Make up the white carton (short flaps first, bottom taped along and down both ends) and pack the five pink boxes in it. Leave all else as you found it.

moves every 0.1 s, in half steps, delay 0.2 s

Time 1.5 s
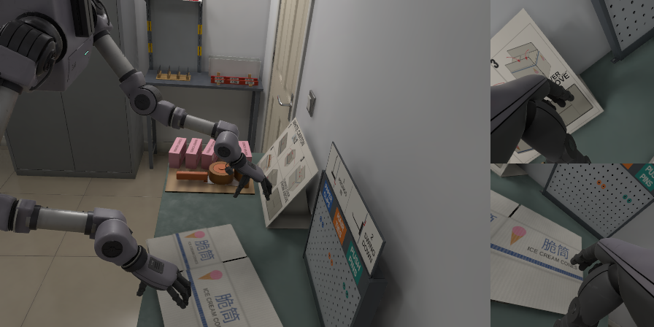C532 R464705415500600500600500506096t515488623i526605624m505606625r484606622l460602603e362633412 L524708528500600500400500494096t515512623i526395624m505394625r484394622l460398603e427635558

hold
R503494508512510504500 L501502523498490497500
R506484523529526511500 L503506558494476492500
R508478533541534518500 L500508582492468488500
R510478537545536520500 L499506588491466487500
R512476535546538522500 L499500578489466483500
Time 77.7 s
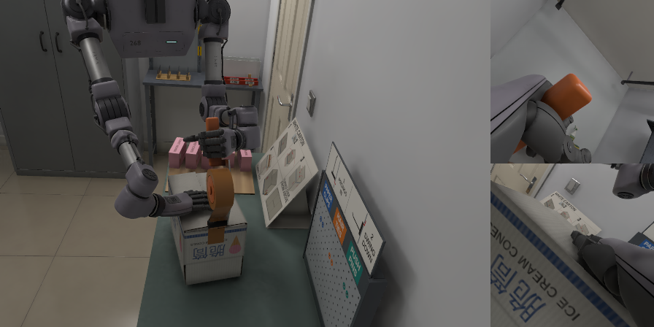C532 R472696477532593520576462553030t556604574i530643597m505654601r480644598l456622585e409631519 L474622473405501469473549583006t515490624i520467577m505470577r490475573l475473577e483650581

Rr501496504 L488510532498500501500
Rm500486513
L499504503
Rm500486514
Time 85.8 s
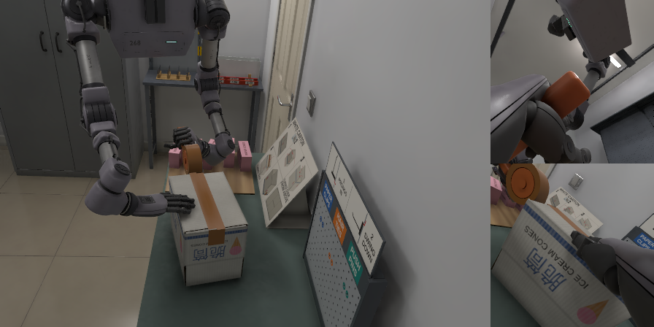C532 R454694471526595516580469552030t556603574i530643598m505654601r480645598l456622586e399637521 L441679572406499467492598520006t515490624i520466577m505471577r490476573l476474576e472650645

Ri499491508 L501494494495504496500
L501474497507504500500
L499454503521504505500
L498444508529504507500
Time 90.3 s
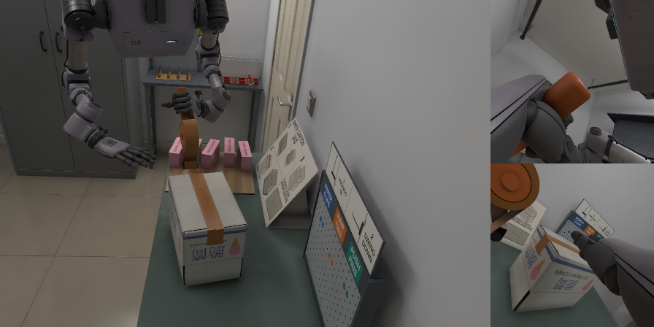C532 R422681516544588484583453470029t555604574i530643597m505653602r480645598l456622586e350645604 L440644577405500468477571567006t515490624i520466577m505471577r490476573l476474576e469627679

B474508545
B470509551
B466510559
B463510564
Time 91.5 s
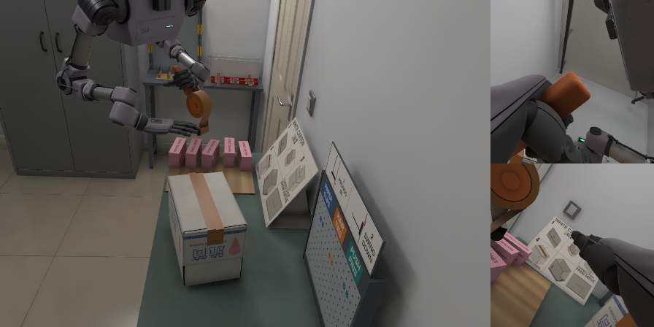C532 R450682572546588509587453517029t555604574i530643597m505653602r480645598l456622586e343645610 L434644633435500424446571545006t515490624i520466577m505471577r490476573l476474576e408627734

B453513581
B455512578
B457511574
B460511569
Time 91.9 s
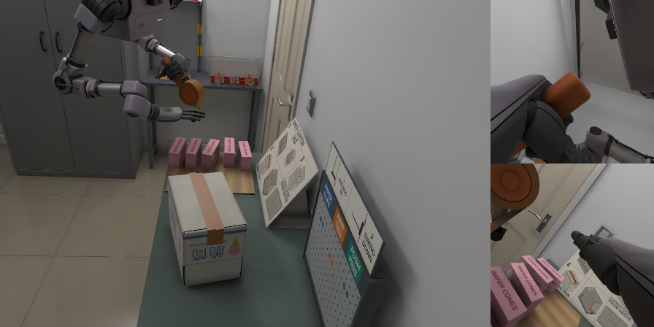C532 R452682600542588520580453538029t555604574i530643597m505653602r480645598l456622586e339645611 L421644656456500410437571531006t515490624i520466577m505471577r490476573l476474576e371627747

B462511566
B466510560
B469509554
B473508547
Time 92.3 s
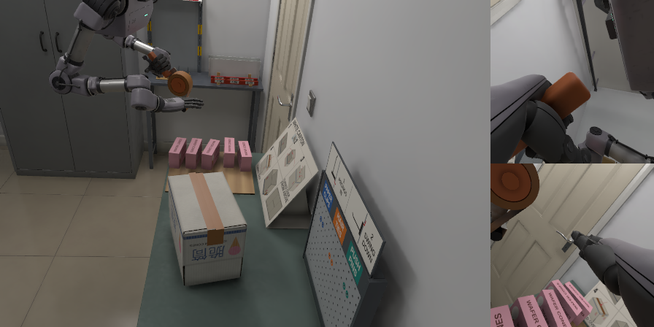C532 R448682624537588528570453554029t555604574i530643597m505653602r480645598l456622586e336645611 L407644673476500403432571517006t515490624i520466577m505471577r490476573l476474576e338627751

B477507539
B482505531
B487504523
B492503514
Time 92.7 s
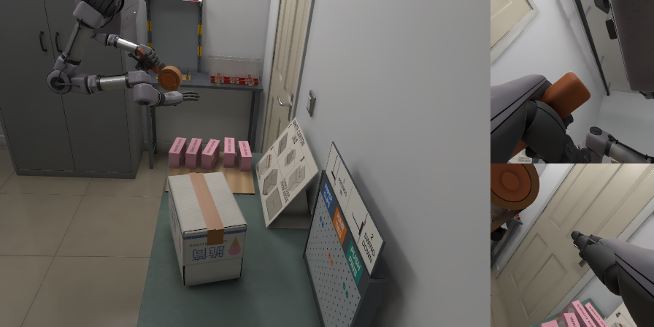C532 R443682640533588533562453563029t555604574i530643597m505653602r480645598l456622586e334645610 L395644682490500400430571507006t515490624i520466577m505471577r490476573l476474576e316627750

hold
hold
hold
R527498504513508523500 L525504495502498496500 B500500501
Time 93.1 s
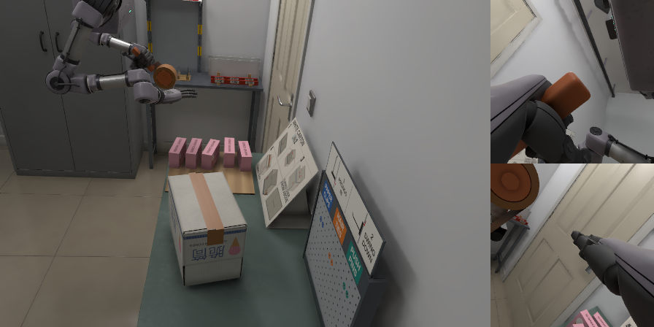C532 R440682645531588535559453566029t555604574i530643597m505653602r480645598l456622586e333645610 L390644684495500400430571503006t515490624i520466577m505471577r490476573l476474576e308627748

R552496506526516545500 L554510490504494492500
R568492507529520553500 L570512486505492489500
R561494507530520555500 L567512488504494492500
R557496510530522555500 L562514492504494492500
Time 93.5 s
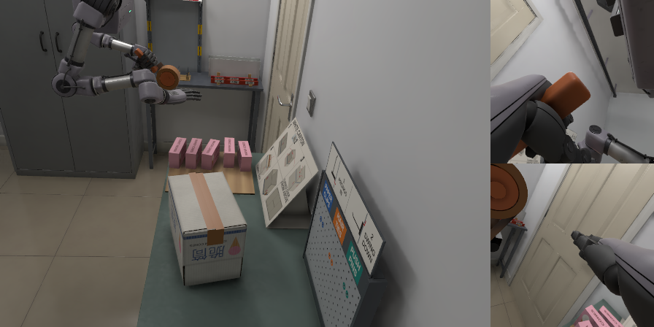C532 R446681646519589542570458558029t555604574i530643597m505653602r480645598l456622586e341648610 L396645683497500400431572502006t515490624i520466577m505471577r490476573l476474576e311631745

R559496509527522554500 L564512491504494492500
R560498510526522557500 L565514490504496492500
R557498510525522555500 L565514490503496491500
R556498508524524556500 L565514490503496491500
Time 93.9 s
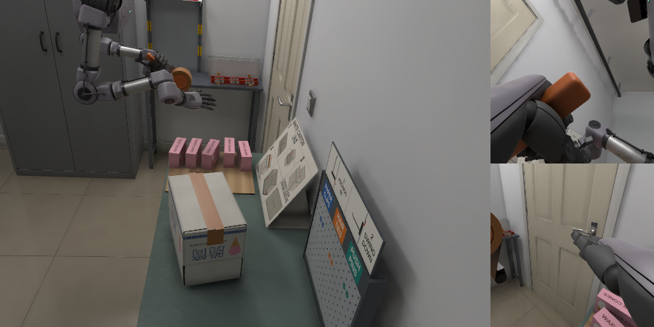C532 R457680648492580560590481539029t555604574i530643597m505653602r480645598l456622586e360654610 L410648681501502400434575500006t515490624i520466577m505471577r490476573l476474576e321640738

R557498510522524558500 L567512491504496492500
R556498511521524556500 L565512492504496492500
R553500510518524555500 L564514491503496491500
R553500510516524556500 L564514491502496492500
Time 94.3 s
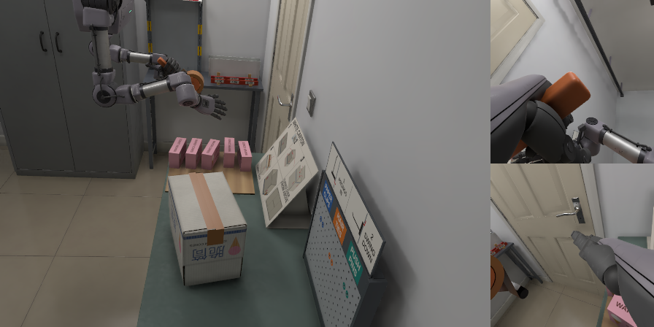C532 R469679651473559576596516522029t555604574i530643597m505653602r480645598l456622586e377655611 L425651678504502400437578499006t515490624i520466577m505471577r490476573l476474576e333647733

R556500511516526559500 L565512490502498492500
R553500510515526558500 L565512490503498491500
R550500510512524557500 L564514491503498491500
R551498511510524558500 L565514490502500492500
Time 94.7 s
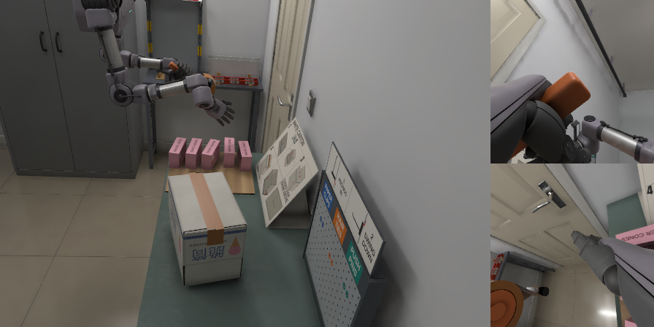C532 R481678653467534588584554510029t555604574i530643597m505653602r480645598l456622586e393654614 L439654676506502400441580498006t515490624i520466577m505471577r490476573l476474576e347653730

R554498512509524559500 L567514491502500492500
R551498511506524559500 L567512491502500492500
R551498511504524560500 L567514491502500492500
R552496513501524559500 L567512491502502492500
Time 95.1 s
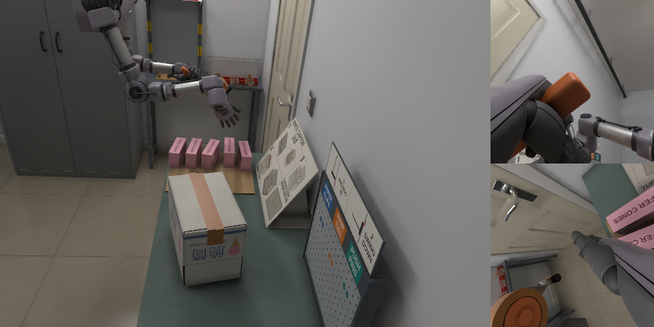C532 R492677656473513595554584504029t555604574i530643597m505653602r480645598l456622586e408649616 L453658674506501400444583497006t515490624i520466577m505471577r490476573l476474576e362656728

R552496513500524560500 L565514490502502492500
R549494512499522559500 L565512490502502492500
R546496510498520557500 L561512490502502492500
R529496507497514536500 L540506495
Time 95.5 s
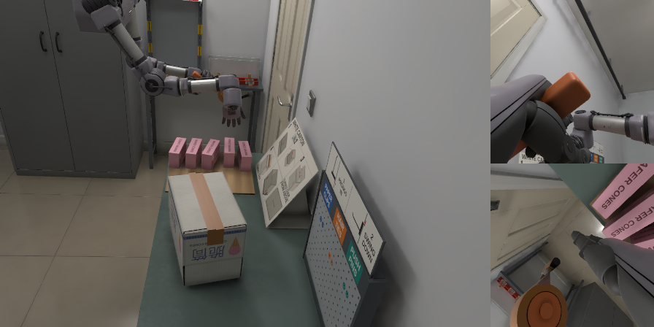C532 R503676659488501599511599500029t555604574i530643597m505653602r480645598l456622586e423641619 L467661672505499400448585497006t515490624i520466577m505471577r490476573l476474576e380655728

R512498504
R497504502498500501500
hold
R502498499
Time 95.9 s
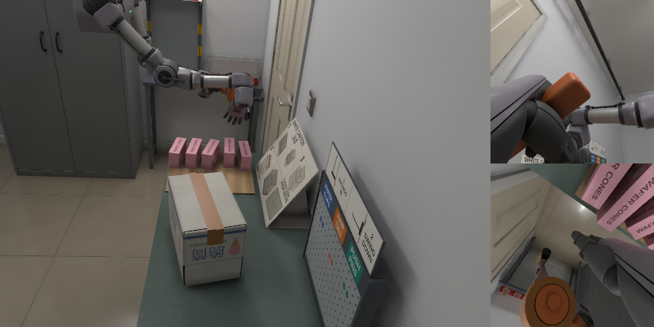C532 R510675660498500600484599500029t555604574i530643597m505653602r480645598l456622586e433633620 L476663670504499400450587497006t515490624i520466577m505471577r490476573l476474576e392653728

hold
hold
hold
R502500499
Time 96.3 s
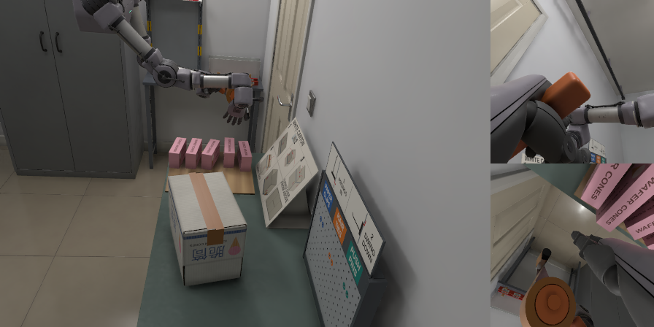C532 R510675661498500600484599499029t555604574i530643597m505653602r480645598l456622586e433633620 L475663671504499400450587497006t515490624i520466577m505471577r490476573l476474576e391653728

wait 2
R500500500
hold
Rt504497501
Rt524476512i500497502m500498502r500499500
Rt527438530i499493505m500492504l500501499
Rt501402541i499493505m500485504r501494502l499502498
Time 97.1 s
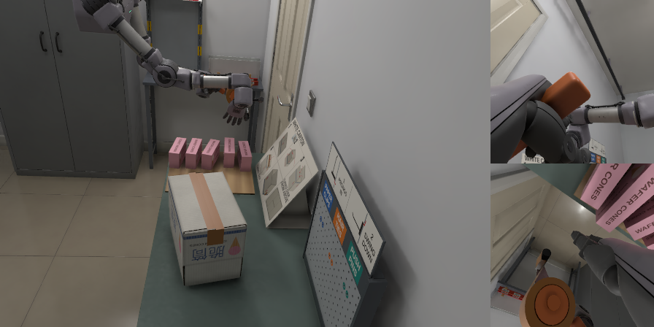C532 R510676660498500600484599499029t555604574i530643597m505653602r480645598l456622586e433633620 L475663671504499400450586497006t515490624i520466577m505471577r490476573l476474576e391653728

Rt450387527i499493505m500485501r501490503l499502497
Rt438415508m500492499r501493502l499503497
Rt451450489m500495498r500497500
Rt480479489m500498499r500498500l500501499
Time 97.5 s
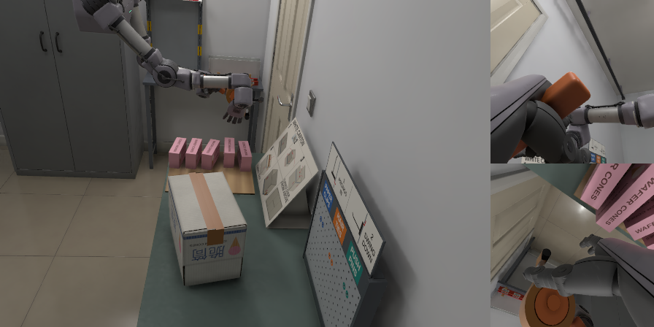C532 R510676660498500600484599499096t566512617i529635603m505638607r481638601l455624584e433633620 L475663671504499400450586497006t515490624i520466577m505471577r490476573l476474576e391653728

Rt491489491m500498500
Rt496497496
hold
R499500503t499499499i500497502m500499501r500499501l500500501
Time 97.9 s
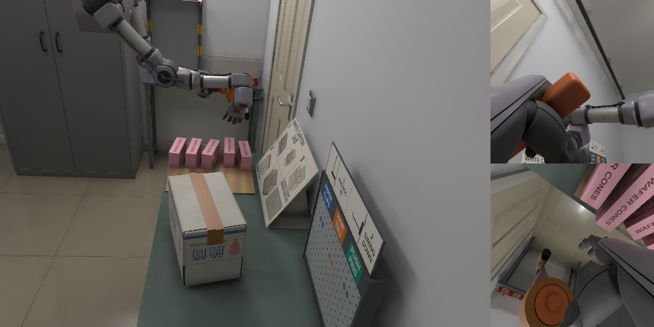C532 R510676660498500600484599499096t518463609i529633605m505634605r481633601l455625582e433633620 L475663671504499400450586497006t515490624i520466577m505471577r490476573l476474576e391653728

R499504534501500502500t499502500i499493505m500496504r500496505l501497504
R495508575501502504500t500505503i499490508m500492507r501492508l501494508
R494508595501502504500t500508507i499489509m500490509r501490509l502492509
R493508587501502504500t500511509i499491508m500489509r501489509
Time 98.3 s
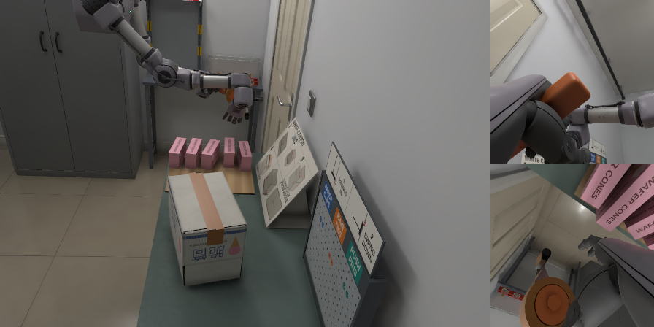C532 R510676663498500600484599499096t515463607i529630607m505632606r481632603l455624583e433633622 L475663670504499400450586497006t515490624i520466577m505471577r490476573l476474576e391653728

R497506570i500499500m500499500r501495504l501496504
R499502559t500499499i500500501m500499500r500499500l500500501
R499500537t500499500i500498501m500497502r500498501l501498502
Rt500506503i500497501m500498501l501497503
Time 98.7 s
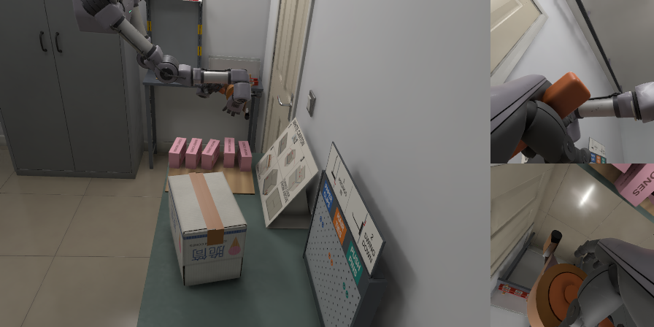C532 R509678681499499600481598500096t515474616i527619616m505621616r482620613l457616592e432633633 L475663671504499400450586497006t515490624i520466577m505471577r490476573l476474576e391653728

Rt500506503i500496501m500498501
R502500499t499506503i500497501m500498500
Rt500496498i500503499m500501500
Rt500498499i500501501m500498503r500499501
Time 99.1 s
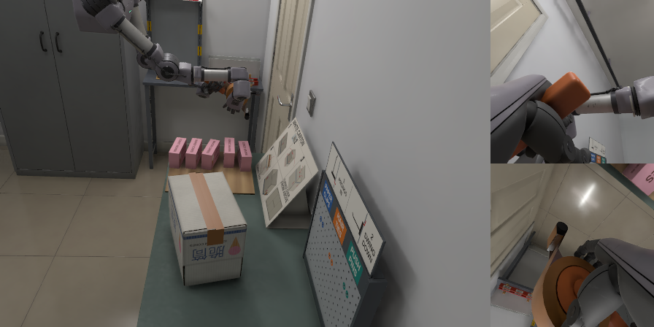C532 R508678686499500600481598500096t515478618i527617616m505620616r483618614l458613596e432632636 L475663671504499400450586497006t515490624i520466577m505471577r490476573l476474576e391653728

Rt500500499i500499502m500497503r500496503l501496503
Rt500503500i500496503m500496503r500495503
Rt500503501i499494504m500495504r501495503l501495503
Rt500504502i499494503m500495503r501495503l501495503
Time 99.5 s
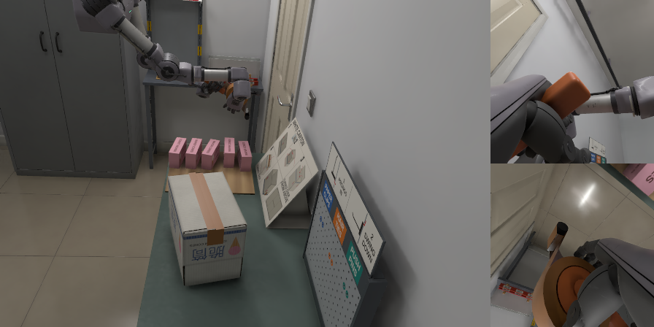C532 R508678686499500600481598500096t515477618i527618617m505618618r483617615l458612596e433632636 L475663671504499400450586497006t515490624i520466577m505471577r490476573l476474576e391653728

Rt500504502i499495503m500495503l501496503
Rt500503501i499495503m500494503r500496503l501496503
Rt500501500r500495502l501496503
Rt500502501i499495502m500495502r501495502l501496503
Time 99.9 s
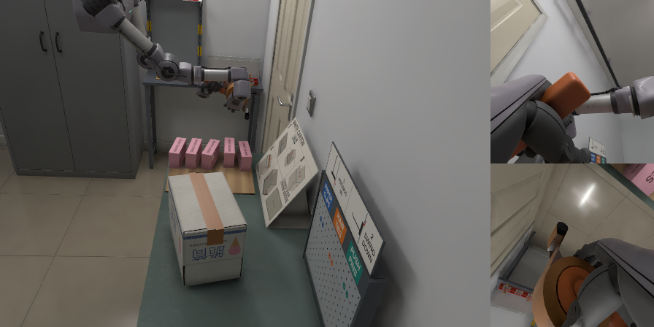C532 R508678686499500600481598500096t515482620i526611621m505612622r483610619l460605601e433632636 L475663671504499400450586497006t515490624i520466577m505471577r490476573l476474576e391653728

Rt500503502i500499500m500495501r501495501
Rt500501501i500501499m500495501r500496500l501497501
Rt500498499r500495500
Rt500510503i500495502m500496501r500498500l500499501
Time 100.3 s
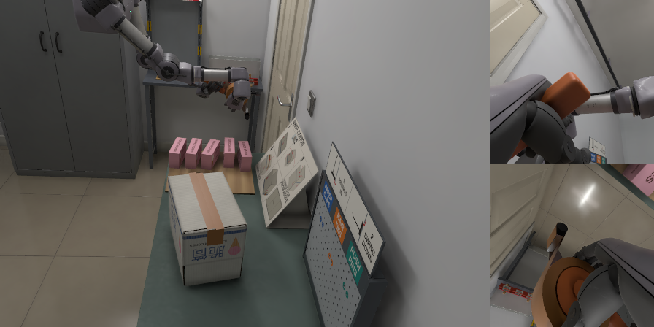C532 R508678686499500600481598500096t515483621i526609623m505606625r484604622l461600604e433632636 L475663671504499400450587497006t515490624i520466577m505471577r490476573l476474576e391653728

Rt500530505i499485504m500491501r500499500
Rt501548503i498476505m500485501
Rt501549501i498474505m500482501
Rt501546500i498476504m500480500r501490502
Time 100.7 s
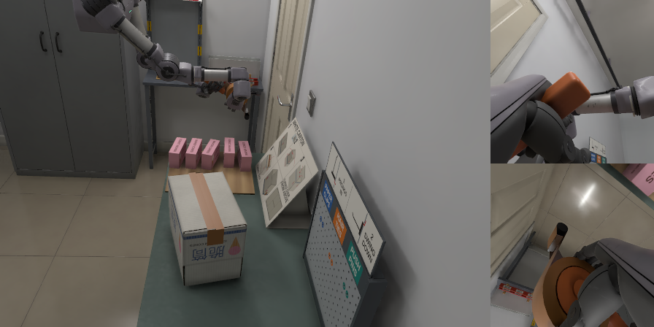C532 R509678686499500600481598500096t515488622i526606623m505605625r484602621l461599605e433632636 L475663671504499400450586497006t515490624i520466577m505471577r490476573l476474576e391653728

Rt501544500i498475504
Ri498475504
Ri498475505m500478501r501491501
hold
L502498499502502499500m500500495r500499498l500500498
Li500500499m500500497l500500499
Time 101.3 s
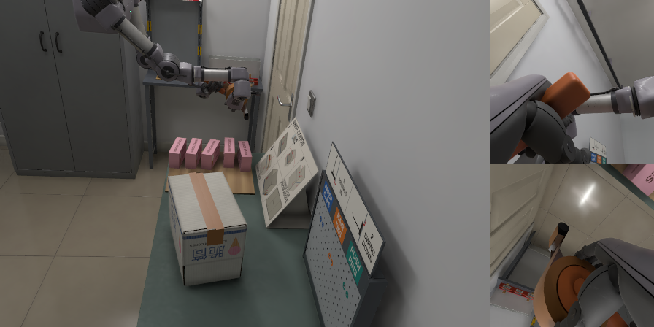C532 R508677686499499600481598500096t515491623i526606623m505607625r484603622l461599605e433632636 L475663671505499400449586497006t515490624i520466577m505470577r490476573l476474576e391654728

Li500500499m500500499r500499500l500499500
Ri498471505 Lt500501500i500499500m500499500r500499500
R501500502500500500500 Ll500499500
L500498500502500496500t500502500i500499500m500499499r500498500l500499500
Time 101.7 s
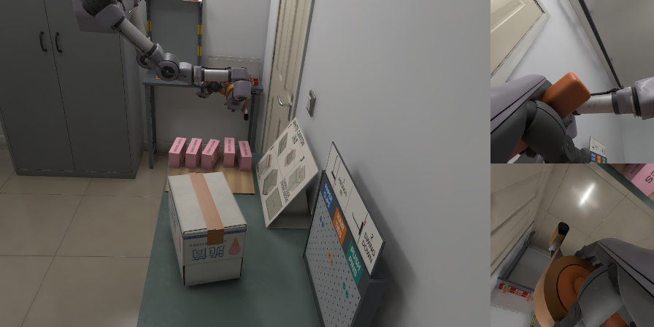C532 R508678686499500600481598500096t516492623i526609622m505608625r484603621l461599605e433632636 L475663671504499400448586497006t515490624i520466578m505471578r490476574l476474576e391654728

Rt499542500i498473505r501489502 Lt500505500i500496513m500495512r500494513l499496508
Lt500510500i501474538m500475534r499476534l495475526
Lt500510501i502463542m500459541r497453542l492460530
Lt500508500m500465528l492462522
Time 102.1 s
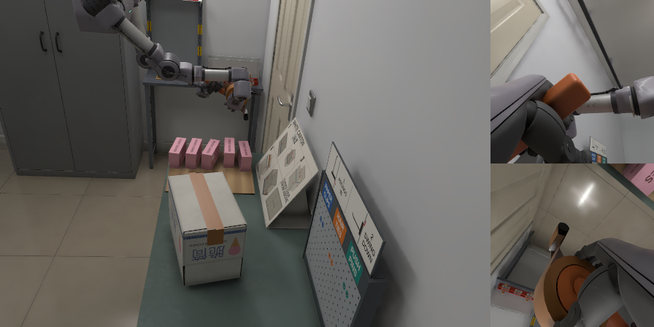C532 R508678686498500600480598500096t516492623i526607622m505608625r484603621l461599605e433631636 L475663671505499400449586497013t515493624i520464587m505468586r490473582l475471582e391654728

Lt501505500i502476510m500475511r498471513l494472508
Rt498541500i498473505m500476501 Li501486503m500483505r498483504l496482502
Li501490502m500487504r499488502l498489500
R501498502 Li501494501r499491501l498492499
